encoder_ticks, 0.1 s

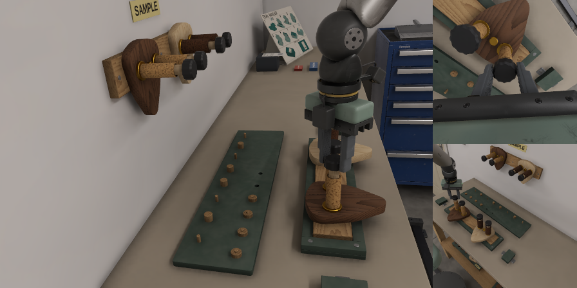R joints -2 13 22 126 -7 42 161, 399 142 153, 0 0 -100, -74 67 0, 37. Torso joints 585. Base. Camera 430 763 482, 27 -87 -42, -96 -26 -9
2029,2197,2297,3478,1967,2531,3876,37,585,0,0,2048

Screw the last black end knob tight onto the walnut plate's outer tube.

2042,2199,2311,3479,1961,2530,3782,47,585,0,0,2048
